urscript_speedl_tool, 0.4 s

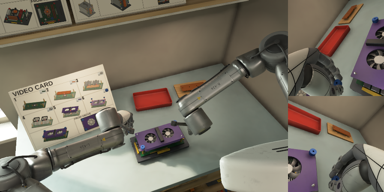R 186 831 584, -1 100 0, 29 0 96, 6, tips 17 42 133, 25 61 134, 7 66 135, -11 46 60. L -102 833 591, -1 100 -1, -30 -2 -95, 7, tips 17 -41 133, 25 -64 134, 7 -63 135, -11 -46 60. Base. Camera 1734, -2 72 70, 100 3 0

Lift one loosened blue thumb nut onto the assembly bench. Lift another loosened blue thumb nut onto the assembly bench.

speedl(in_tool([-0.036, 0.030, 0.032, 0.00, 0.00, 1.27]), a=5) # right
rq_move(255) # right
set_thumb([0.000, 0.000, 0.000]) # right
set_index([0.000, 0.000, 0.000]) # right
set_middle([0.000, 0.000, 0.000]) # right
set_ring([0.000, 0.000, 0.000]) # right
speedl(in_tool([-0.059, 0.005, 0.031, 0.01, -0.01, 1.27]), a=5) # left
rq_move(255) # left
set_thumb([0.000, 0.000, 0.000]) # left
set_index([0.000, 0.000, 0.000]) # left
set_middle([-0.001, 0.002, -0.002]) # left
set_ring([0.000, 0.000, 0.000]) # left
set_base([0.000, 0.000, 0.000])
